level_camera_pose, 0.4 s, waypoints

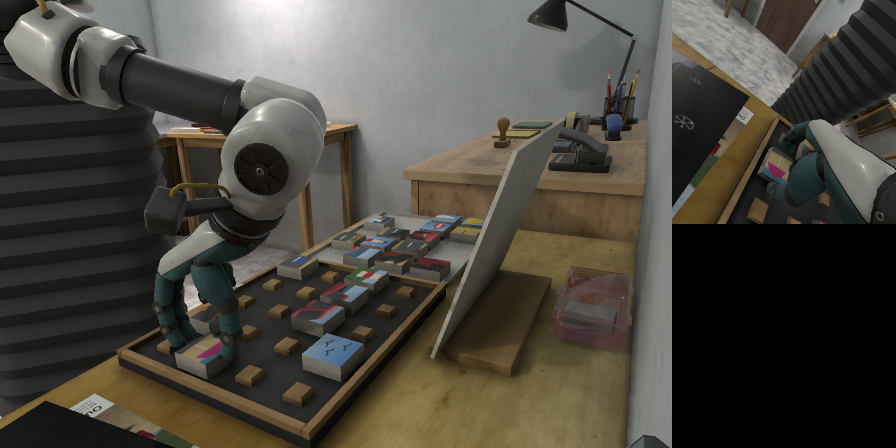R -150 251 432, 1 100 0, -85 1 53, 53, tips 15 13 124, 24 81 125, 7 81 125, -10 42 59, -22 40 53. Base. Camera 292, -2 29 96, 100 5 0
R462563358501600500415501553053t500500500i500500500m500500500r500500500l500500500 B500500500

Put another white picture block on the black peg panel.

R467558365501600500421501562047t500503500i500496500m500497500r500499506l500500504
